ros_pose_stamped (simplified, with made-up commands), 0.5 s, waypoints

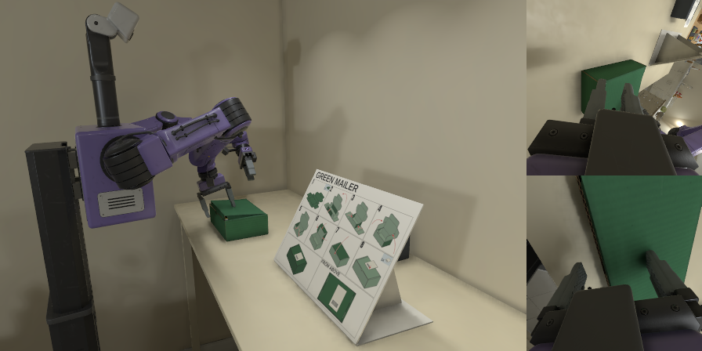R 400 95 86, 25 -2 -97, 96 -10 25, 92. L 602 245 159, -9 -74 -67, -8 -66 74, 26. Base. Camera -30 -1139 476, 44 88 -21, 89 -45 -4
right_pose: {position: {x: 0.4002, y: 0.0954, z: 0.0857}, orientation: {x: 0.735, y: 0.666, z: 0.086, w: 0.093}}
right_gripper: {position: 0.0915}
left_pose: {position: {x: 0.6022, y: 0.2450, z: 0.1594}, orientation: {x: 0.912, y: -0.056, z: -0.025, w: 0.406}}
left_gripper: {position: 0.0259}
base: {forward: 0.0000, left: 0.0000, turn_left: 0.000}

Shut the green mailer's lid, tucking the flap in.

right_pose: {position: {x: 0.3972, y: 0.0961, z: 0.1034}, orientation: {x: 0.736, y: 0.666, z: 0.083, w: 0.090}}
right_gripper: {position: 0.0912}
left_pose: {position: {x: 0.6021, y: 0.2451, z: 0.1594}, orientation: {x: 0.912, y: -0.056, z: -0.025, w: 0.406}}
